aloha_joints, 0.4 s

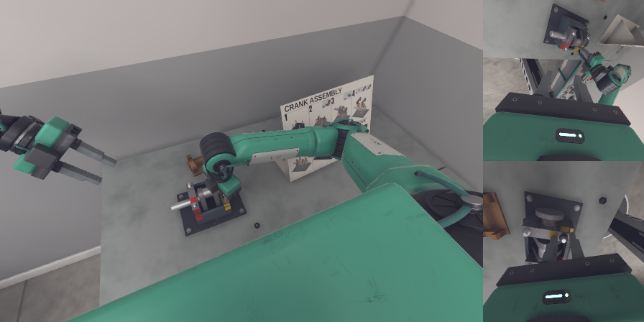R joints 55 32 -75 125 -118 103 157, 402 -82 123, 0 -1 -100, -94 -34 0, 25. L joints 87 59 -83 116 -56 75 62, 461 170 314, -27 -56 -78, 23 -82 52, 44. Torso joints 781. Base. Head -22 54. Camera 123 -26 682, 54 -22 -81, -37 -93 0
[1.513, 1.034, -1.453, 2.021, -0.985, 1.302, 1.078, 0.40, 0.953, 0.552, -1.316, 2.188, -2.060, 1.791, 2.736, 0.23, 0.781, 0.000, 0.000, 0.000, -0.384, 0.942]

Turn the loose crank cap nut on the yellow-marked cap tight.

[1.513, 1.034, -1.453, 2.021, -0.985, 1.302, 1.077, 0.40, 1.027, 0.562, -1.374, 2.198, -2.014, 1.750, 2.270, 0.23, 0.781, 0.000, 0.000, 0.000, -0.385, 0.942]
